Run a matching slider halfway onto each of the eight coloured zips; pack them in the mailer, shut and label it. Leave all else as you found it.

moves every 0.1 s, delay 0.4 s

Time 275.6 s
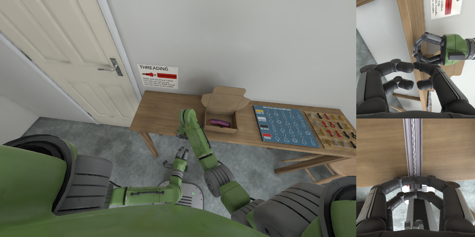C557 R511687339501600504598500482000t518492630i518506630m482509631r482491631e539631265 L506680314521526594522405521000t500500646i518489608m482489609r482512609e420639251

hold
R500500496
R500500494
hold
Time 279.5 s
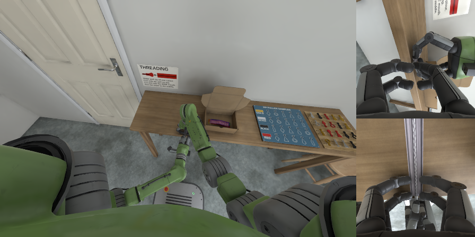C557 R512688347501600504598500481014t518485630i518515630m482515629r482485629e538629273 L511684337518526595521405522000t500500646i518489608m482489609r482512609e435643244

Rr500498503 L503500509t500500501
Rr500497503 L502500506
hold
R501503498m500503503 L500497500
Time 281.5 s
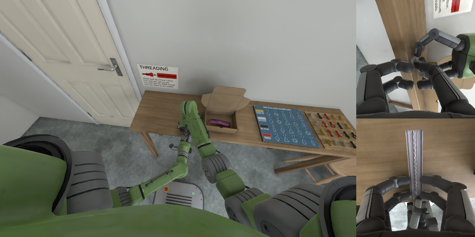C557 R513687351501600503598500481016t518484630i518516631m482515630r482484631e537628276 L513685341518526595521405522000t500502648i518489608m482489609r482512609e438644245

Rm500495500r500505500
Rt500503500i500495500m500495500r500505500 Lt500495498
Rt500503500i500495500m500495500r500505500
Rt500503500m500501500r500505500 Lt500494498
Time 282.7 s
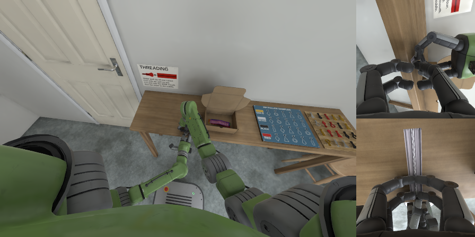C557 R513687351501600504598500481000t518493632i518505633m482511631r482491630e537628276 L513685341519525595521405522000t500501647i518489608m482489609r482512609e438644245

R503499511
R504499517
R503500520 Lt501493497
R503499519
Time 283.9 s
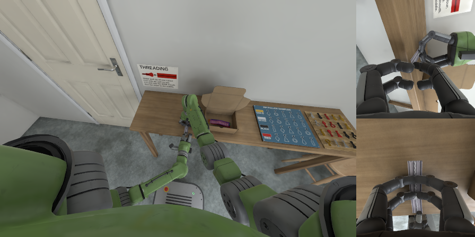C557 R515687363501600503598500481000t518494632i518505632m482509631r482491631e536623286 L513685341519525595521405522000t501500647i518489608m482489609r482512609e438644245

R500499499 L499493495
R500493499 L498488487
R500486499 L496484481498500500500t500501501
R500475499 L494482487491499501500t500505503
R501467499500501500500 L492483497482499503500t500505503
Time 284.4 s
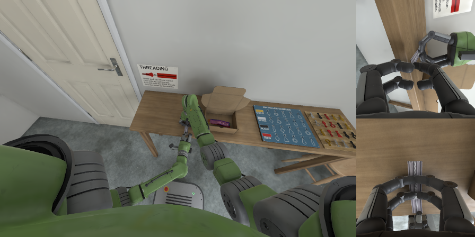C557 R515687363501600503598500481000t518494632i518505632m482509631r482491630e536623286 L513684341518526595521405522000t500497645i518489608m482489609r482512609e437644244

R506462500500504500500 L491485507476499504500t500504502
R512462501499508500500 L492487513472499505500
R520466502499516501500 L493488516471499505500
R527471503499523501500 L493488517471499505500
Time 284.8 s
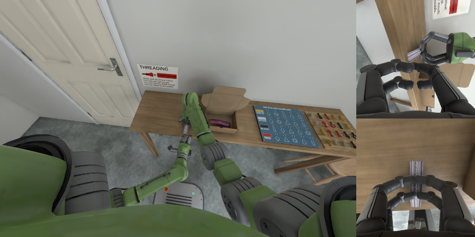C557 R515679363501600504598500481000t518494632i518505632m482509631r482491631e536621286 L510678335517536592522408532000t500497646i518489608m482489609r482512609e433641242

R532476504499526501500 L492489518471499505500
R534479504499527500500 L493488517472499505500
R536484502499527500500 L493489515474499505500
R537488500499527500500 L494491512478499505500
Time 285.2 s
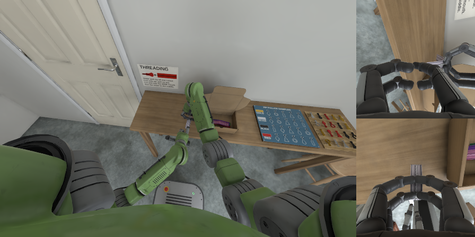C557 R522663363500600504593501463000t518494632i518505632m482509631r482491631e539616288 L506673341512571570526430566000t500500647i518489608m482489609r482512609e446640247

R539493499499527500500 L495494508485499503500
R540496499499527500500 L497496504491499502500
R541498498500527500500
R541499498500527500500
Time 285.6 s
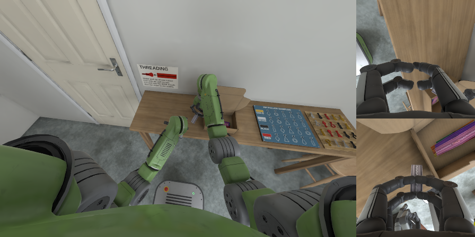C557 R537655365500600502570502429000t518494632i518505632m482509631r482491631e545613289 L503669347506593537529463588000t500500647i518489608m482489609r482512609e460635265

R541500498499527500500 L500500499
R540500499499526500500
R537503499499526500500
R532508499500525500500
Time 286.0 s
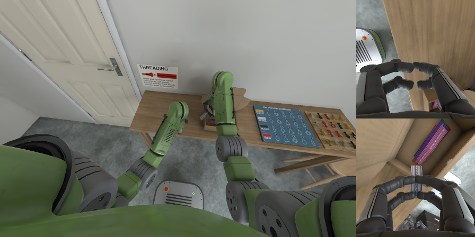C557 R557654365500600501530501405000t518494632i518505632m482509631r482491631e552613290 L502668349504597526529474592000t500500647i518489608m482489609r482512609e462633270

R522522499500515499500
R511535498500505499500
R503538498
R500535499
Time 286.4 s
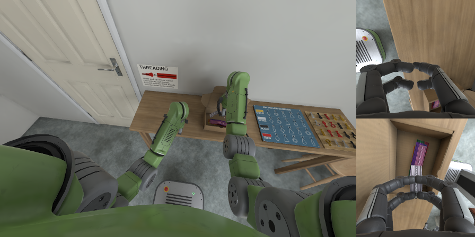C557 R572655364499600500495500400000t518494632i518505632m482509631r482491631e559614291 L502668349504597526529474592000t500500647i518489608m482489609r482512609e462633270

R500527499
R499520499
R499516499
R499514499
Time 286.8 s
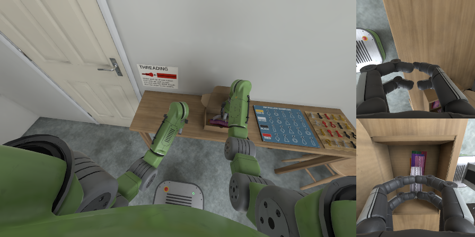C557 R577670364500600499486499401000t518494632i518505632m482509631r482491631e560621290 L502668349503597526529474592000t500500647i518489608m482489609r482512609e462633270

R499508499
Rm500495497
Rt500502497i500496496m500497498r500503498
R500499499t500497498i500503497m500501499r500498499
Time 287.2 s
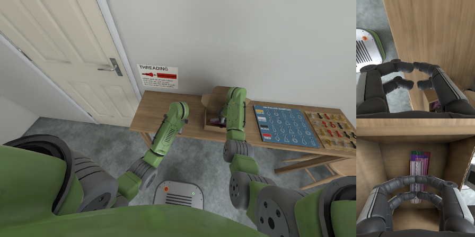C557 R577679364500600500486500401000t518494632i518505632m482509631r482491631e560624289 L502668349503597526529474592000t500500647i518489608m482489609r482512609e462633270

Rt500493499i500509498m500504500r500495500
Rm500505500r500494500
hold
Rt500498500r500498500
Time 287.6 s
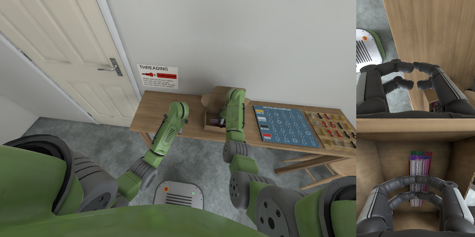C557 R577681364500600500486500401000t518493631i518505632m482509630r482491630e560624289 L502668349503597526529474592000t500500647i518489608m482489609r482512609e462633270

hold
hold
hold
hold
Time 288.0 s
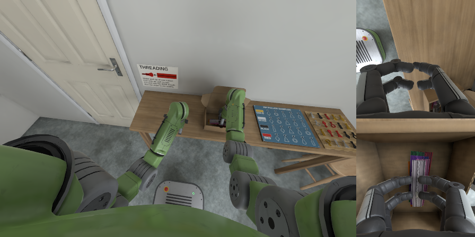C557 R577681364500600500486500401011t518487631i518513630m482514630r482486630e560624289 L502668349503597526529474592000t500500647i518489608m482489609r482512609e462633270

hold
L498499499
hold
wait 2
R499490499
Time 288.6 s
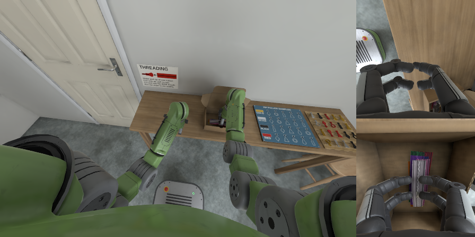C557 R577681364500600500486500401012t518486630i518514630m482514630r482486630e560624289 L502668349503597526529474592000t500500647i518489608m482489609r482512609e462633270

R499479498
R499467497 L499500499
R499458494
R498454488
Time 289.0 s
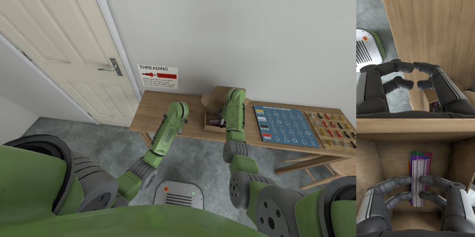C557 R577679364500600500486500401012t518486630i518514630m482514630r482486630e560624289 L501668349503597526529474592000t500500647i518489608m482489609r482512609e462633270

R497456481
R497466481
R498478485
R499489491e499486495 Le500501501
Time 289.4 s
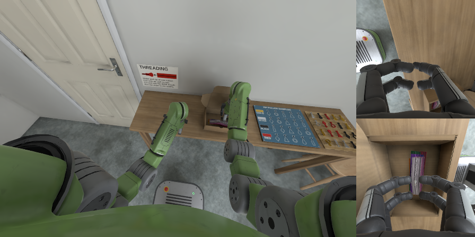C557 R576663362500600501486501401012t518486630i518514630m482514630r482486630e560619288 L501668349504597526529474592000t500500647i518489608m482489609r482512609e462633270

hold
L500499500
hold
hold
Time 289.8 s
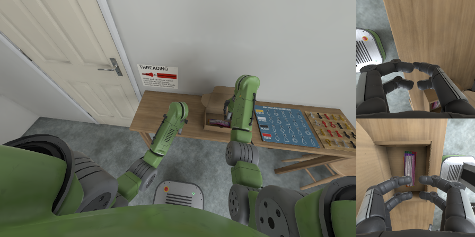C557 R576652356500600501486501401012t518486630i518514630m482514630r482486630e559614284 L501669349503597526529474592000t500500647i518489608m482489609r482512609e462634270

Lt502511504i500496511m500497511r500503511
Lt507532508i500480531m500480531r500520531
Lt512553505i500454538m500454537r500546537
Lt513558497i500444526m500445525r500555525
Lt510538495i500460509m500461509r500539509
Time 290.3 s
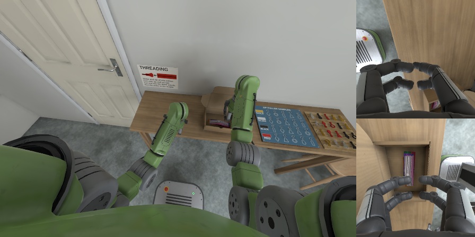C557 R576653356500600500486500401012t518486630i518514630m482514630r482486630e559614284 L501669349503597526529474592000t500500647i518489608m482488609r482512609e462634270

Lt506522494m500482500r500518500
Lt504510496i500492498m500491498r500508498
Lm500495499r500505499
Ri500501501m500500501r500500501
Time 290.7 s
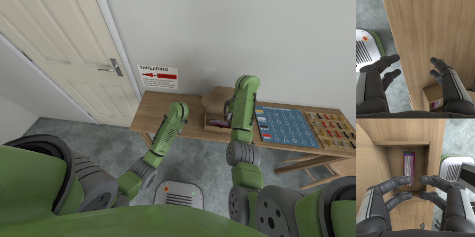C557 R576653356500600500486500401012t518486630i518514630m482514630r482486630e559614284 L501669349503597526529474592104t513559652i518439649m482440648r482560648e462634270

Rt500493507i500507507m500507507r500493507
Rt500476515i500525516m500525516r500475516
Rt500457517i500541517m500540517r500460517
Rt500451508i500547509m500547509r500453509
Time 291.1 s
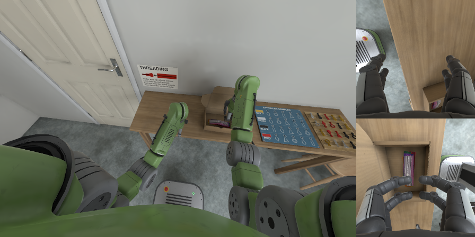C557 R576653356500600500486500401012t518486630i518514630m482514630r482486630e559614284 L501669349504597526529474592126t518574647i518427647m482427647r482573647e462634270

Rt500466501
Rt500482497i500522497m500522497r500478497
Rt500493499r500490498
hold
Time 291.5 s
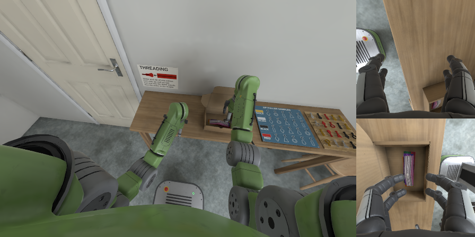C557 R576653356500600500486500401076t518453648i518545648m482545648r482455648e559614284 L501669349503597526529474592126t519574647i518426647m482426647r482574647e462634270

Rt500498500
R498498499501500501500t500506500i500497500m500497500r500503500 L499498500t500497500i500503500m500503500r500497500
R495493501504499504500t500513500i500491500m500491500r500509500 L497491505500500496500t500491500i500509500m500508500r500491500
R490488503508498508500t500512500i500488500m500488500r500512500e503500493 L494483512500500492500t500488500i500512500m500512500r500489500e499500504
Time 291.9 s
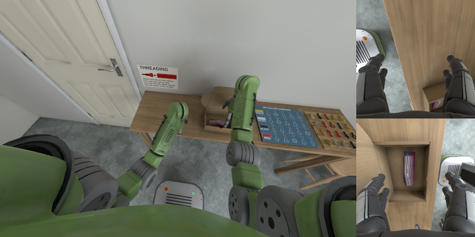C557 R576653356500600500486500401126t518426647i518573647m482573647r482427647e559614284 L501669349504597526529474592126t519574647i518426647m482426647r482574647e462634270

R484481505514497513500t500509500i500488500m500489500r500511500 L490472519500500489500t500489500i500511500m500511500r500489500e497495516
R480477507517497517500t500506500i500488500m500489500r500511500 L487464525500500485500t500492500i500511500m500511500r500490500e496490521
R480476507518497518500t500505500i500488500m500489500r500511500 L486461528500499483500t500494500i500511500m500511500r500490500
R482478507517497516500t500505500i500488500m500488500r500511500 L486460529500499483500t500495500i500511500m500511500r500490500
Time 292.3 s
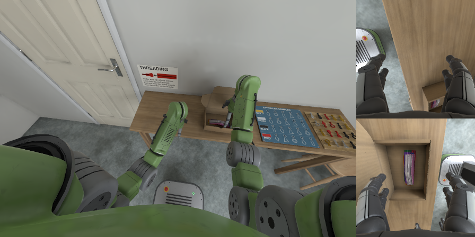C557 R574651356496600504487504401117t518435647i518567647m482567647r482433647e560614282 L501666351507596526528473592119t519568647i518433647m482432647r482568647e461633272

R486484505512497512500t500506500i500488500m500489500r500511500 L487462527500499484500t500495500i500511500m500511500r500490500
R491490503508498508500t500507500i500488500m500488500r500511500 L489468523499500486500t500493500i500511500m500511500r500489500
R495494501t500508500i500488500m500488500r500511500 L492476516499500490500t500492500i500512500m500511500r500489500
Rt500508500i500488500m500488500r500512500 L495485509500500494500t500491500i500512500m500511500r500489500
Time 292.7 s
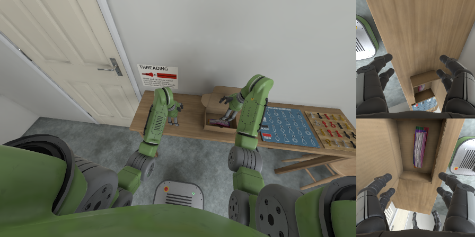C557 R565640361472592528488526404093t518443647i518552647m482553647r482446647e562620278 L496650362529592526520468593094t519557647i518447647m482446647r482555647e459628282

Rt500509500i500488500m500488500r500512500 L498493503t500491500i500512500m500512500r500489500
Rt500509500i500488500m500488500r500512500 L499497500t500492500i500512500m500512500r500488500
Rt500510500i500488500m500488500r500512500 Lt500492500i500512500m500512500r500488500
Rt500512500i500489500m500488500r500513500 Lt500489500i500512500m500513500r500487500
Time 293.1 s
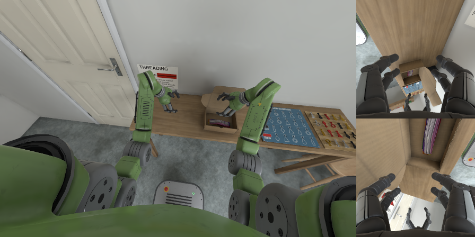C557 R562636362463585536487534407070t518452647i518538647m482539647r482459647e563622277 L492638371545586524514466593073t519548647i518460647m482459647r482542647e456624290

Rt500512500i500495500m500494500r500506500 Lt500488500i500506500m500506500r500489500
Rt500513500i500496500m500495500r500505500 Lt500488500i500505500m500506500r500494500 B500499500
Rt500502499i500497499m500497499r500504499 Lt500487500r500496500 B499492500
Rt500507497i500487496m500487496r500514496 Lt500494498i500511496m500512496r500489496 B497480500
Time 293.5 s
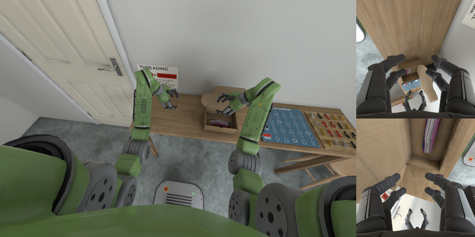C557 R562636362463585536487534407045t518464647i518524647m482525647r482474647e563622277 L492636372546585525514466593048t519538647i518474647m482473647r482529647e456623291

Rt500504500i500499500m500499500r500501500 Lt500498500i500501500m500501500r500498500 B496467499
R506500497501500501500t500506499i500494498m500494498r500506498 Lt500496499i500504499m500504499r500496499 B495456499
Rt500513496i500486494m500486494r500514494 Lt500498500i500496501m500496501r500504501 B494449499
Rt500501500i500505501m500504501r500496501 Li500497501 B493446499
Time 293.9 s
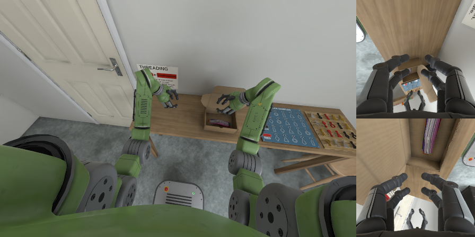C557 R562636362463586536487534407028t518475647i518519646m482519646r482481647e566622276 L493637372547585524514466593026t519522647i518480647m482480647r482520647e459623290

R499499499t500498502i500509503 Lt500500501 B493447499
B494453499
B495461499
B496471499
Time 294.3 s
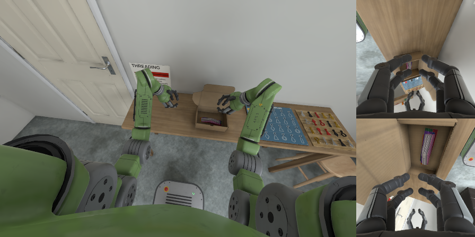C557 R562637362462585537487534407005t518486644i518507642m482507642r482493643e566622276 L493636372546585525514466593020t519519646i518483646m482483646r482517646e459623290

B498484500
L497500500500500499500
hold
hold
